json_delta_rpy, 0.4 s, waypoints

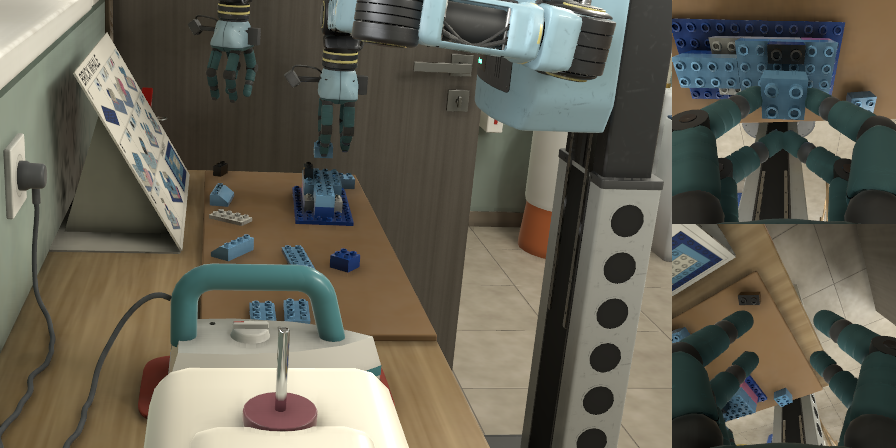R 544 -265 161, 0 0 -100, -45 -89 0, 44, tips 19 -30 131, 19 30 131, -19 30 131, -19 -30 131. L 369 -51 113, 1 1 -100, -4 -100 -1, 25, tips 18 20 130, 19 -21 131, -19 -6 126, -19 4 125. Base. Camera 583 1559 506, -13 -94 -31, -99 12 6

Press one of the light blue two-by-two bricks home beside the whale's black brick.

{"right": {"position": {"x": 0.4, "y": 1.0, "z": 0.3}, "rotation": {"roll": -0.1, "pitch": 0.0, "yaw": 0.0}, "thumb": {"thumb_x": 0.0, "thumb_y": -0.3, "thumb_z": -0.4}, "index": {"index_x": 0.0, "index_y": 0.4, "index_z": 0.0}, "middle": {"middle_x": 0.0, "middle_y": -0.1, "middle_z": -0.1}, "ring": {"ring_x": 0.0, "ring_y": -0.4, "ring_z": 0.1}}, "left": {"position": {"x": -3.4, "y": -3.2, "z": -7.8}, "rotation": {"roll": -0.3, "pitch": 0.2, "yaw": -0.6}, "grip": 0.09, "thumb": {"thumb_x": 0.1, "thumb_y": -26.6, "thumb_z": -11.7}, "index": {"index_x": -2.0, "index_y": 41.0, "index_z": -24.0}, "middle": {"middle_x": 0.0, "middle_y": 22.8, "middle_z": -14.3}, "ring": {"ring_x": 0.0, "ring_y": -21.8, "ring_z": -14.5}}, "base": {"forward": 0.1, "left": -0.1, "turn_left": 0.0}}
